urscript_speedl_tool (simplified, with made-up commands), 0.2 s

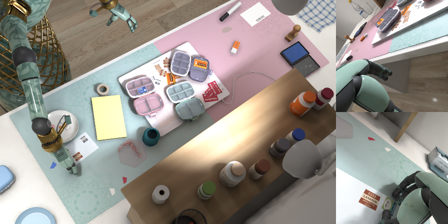R -89 1364 431, 16 98 9, 52 -1 -86, 16, tips 14 19 90, 14 60 91, 5 36 63. L 47 1340 995, 0 100 0, -99 0 15, 81, tips 13 10 103, 18 -89 104, 3 -89 105. Camera 1363, 16 89 43, 98 -17 0

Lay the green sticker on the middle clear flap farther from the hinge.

right: speedl(in_tool([0.000, 0.000, 0.000, 0.00, 0.00, 0.00]), a=5)
right: rq_move(218)
right: set_thumb([0.001, 0.019, 0.000])
right: set_index([0.000, -0.022, 0.000])
right: set_middle([0.000, 0.000, 0.000])
left: speedl(in_tool([0.000, 0.000, 0.000, 0.00, 0.00, 0.00]), a=5)
left: rq_move(0)
left: set_thumb([0.000, 0.000, 0.000])
left: set_index([0.000, 0.000, 0.000])
left: set_middle([0.000, 0.000, 0.000])
